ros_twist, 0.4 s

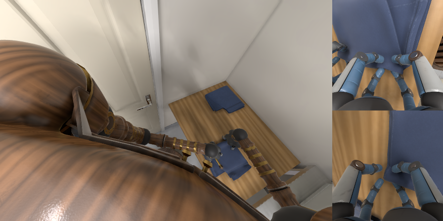R 509 -380 28, 23 -29 -93, -10 94 -31, 48, tips 0 -34 177, 31 -1 175, 0 33 176, -31 0 176. L 342 -247 28, 23 -29 -93, -97 -16 -19, 36, tips 0 28 176, 27 0 175, 0 -27 175, -27 -1 176. Base. Camera 89 25 971, 40 21 -90, 46 -89 0

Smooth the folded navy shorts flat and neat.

right_twist: {linear: {x: -0.008, y: -0.001, z: -0.002}, angular: {x: -0.03, y: 0.00, z: 0.00}}
right_gripper: {position: 0.044}
right_thumb: {thumb_x: 0.000, thumb_y: -0.007, thumb_z: 0.009}
right_index: {index_x: 0.018, index_y: 0.000, index_z: 0.013}
right_middle: {middle_x: -0.001, middle_y: 0.019, middle_z: 0.014}
right_ring: {ring_x: -0.015, ring_y: 0.000, ring_z: 0.013}
left_twist: {linear: {x: -0.010, y: 0.000, z: -0.004}, angular: {x: -0.03, y: 0.02, z: 0.00}}
left_gripper: {position: 0.043}
left_thumb: {thumb_x: 0.000, thumb_y: -0.008, thumb_z: -0.001}
left_index: {index_x: -0.014, index_y: 0.000, index_z: -0.003}
left_middle: {middle_x: 0.000, middle_y: 0.013, middle_z: -0.003}
left_ring: {ring_x: 0.014, ring_y: -0.001, ring_z: -0.003}
cmd_vel: {linear: {x: 0.000, y: 0.000}, angular: {z: 0.000}}
